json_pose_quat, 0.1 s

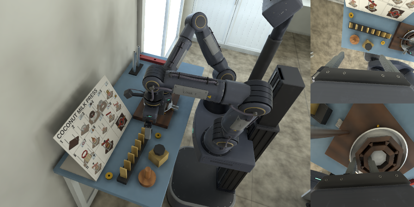R 375 -41 55, 0 0 -100, 60 -80 0, 33. L 379 321 330, 0 0 -100, 0 -100 0, 110. Base. Camera 303 865 1005, 9 -69 -72, -98 -19 7
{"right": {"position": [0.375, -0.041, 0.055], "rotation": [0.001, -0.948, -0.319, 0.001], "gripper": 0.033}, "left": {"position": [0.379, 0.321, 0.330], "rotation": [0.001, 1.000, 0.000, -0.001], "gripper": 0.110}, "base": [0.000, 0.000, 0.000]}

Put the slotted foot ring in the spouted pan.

{"right": {"rotation": [0.000, -0.948, -0.319, 0.001], "gripper": 0.043}, "left": {"rotation": [0.000, 1.000, 0.000, 0.000]}, "base": [0.000, 0.000, 0.001]}
